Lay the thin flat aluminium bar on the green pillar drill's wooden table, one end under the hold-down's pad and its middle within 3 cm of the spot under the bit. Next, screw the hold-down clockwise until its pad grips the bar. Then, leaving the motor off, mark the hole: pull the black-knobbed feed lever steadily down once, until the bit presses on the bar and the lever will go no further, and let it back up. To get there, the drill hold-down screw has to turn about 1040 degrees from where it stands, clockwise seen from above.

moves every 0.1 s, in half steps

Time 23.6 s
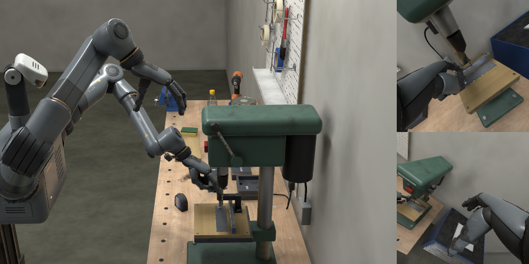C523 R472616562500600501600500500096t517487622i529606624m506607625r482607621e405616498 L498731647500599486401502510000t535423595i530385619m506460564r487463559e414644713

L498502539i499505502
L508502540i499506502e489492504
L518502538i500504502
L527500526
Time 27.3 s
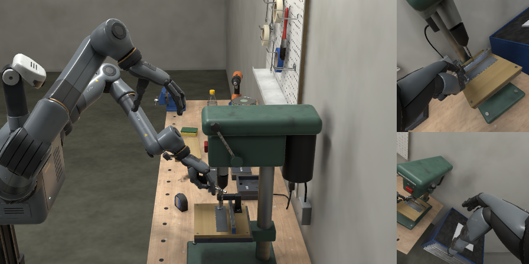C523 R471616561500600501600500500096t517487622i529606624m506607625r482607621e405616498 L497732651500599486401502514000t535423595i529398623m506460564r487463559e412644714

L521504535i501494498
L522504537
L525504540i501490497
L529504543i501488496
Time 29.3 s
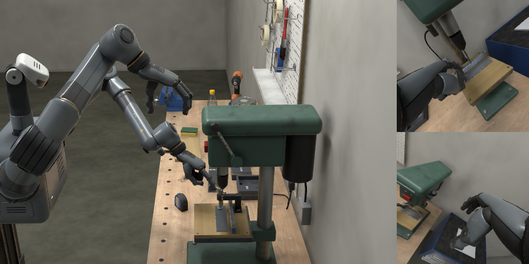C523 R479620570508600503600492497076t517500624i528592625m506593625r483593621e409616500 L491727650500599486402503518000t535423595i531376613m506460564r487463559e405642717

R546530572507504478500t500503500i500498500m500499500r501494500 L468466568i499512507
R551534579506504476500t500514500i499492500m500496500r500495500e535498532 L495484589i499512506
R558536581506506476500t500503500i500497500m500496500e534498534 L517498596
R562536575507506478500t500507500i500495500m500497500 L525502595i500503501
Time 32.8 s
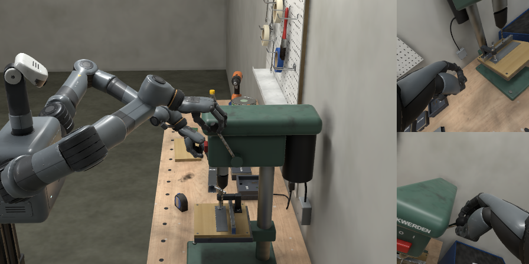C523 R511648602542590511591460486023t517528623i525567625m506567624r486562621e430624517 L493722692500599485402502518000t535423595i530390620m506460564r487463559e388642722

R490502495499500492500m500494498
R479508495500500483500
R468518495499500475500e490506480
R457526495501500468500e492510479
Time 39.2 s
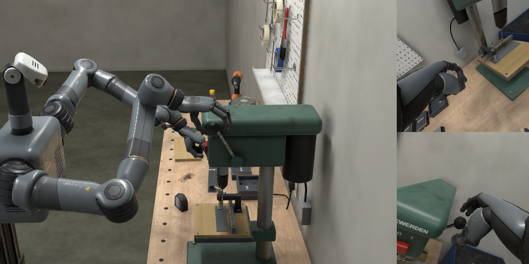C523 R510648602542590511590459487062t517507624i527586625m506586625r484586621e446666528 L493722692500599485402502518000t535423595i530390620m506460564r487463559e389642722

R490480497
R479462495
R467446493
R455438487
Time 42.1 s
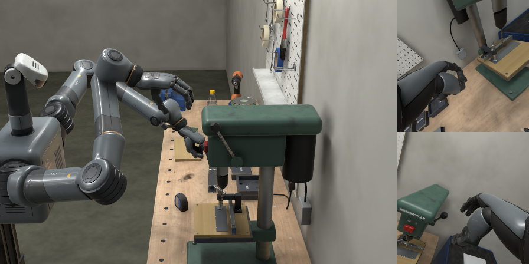C523 R483626593542590511590460487062t517507624i527586625m506586625r484586621e440646516 L493722692500599485402502518000t535423595i530390620m506460564r487463559e388642722

hold
hold
hold
hold
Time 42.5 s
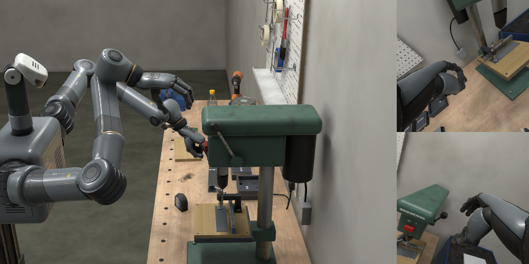C523 R483626593542590511590460487062t517507624i527586625m506586625r484586621e440646516 L493722692500599485402502518000t535423595i530390620m506460564r487463559e388642722

done
